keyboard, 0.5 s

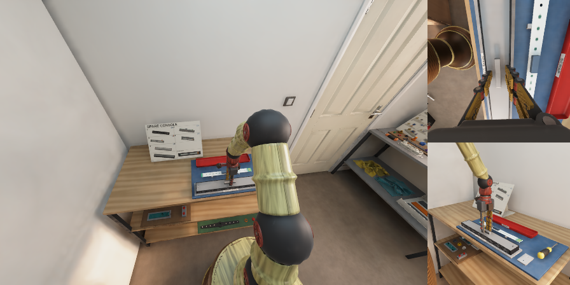R 110 829 534, 0 100 0, -14 0 99, 34. Camera 901, 0 67 74, 100 0 0

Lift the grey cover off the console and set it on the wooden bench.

> a1 f2 s1 x34
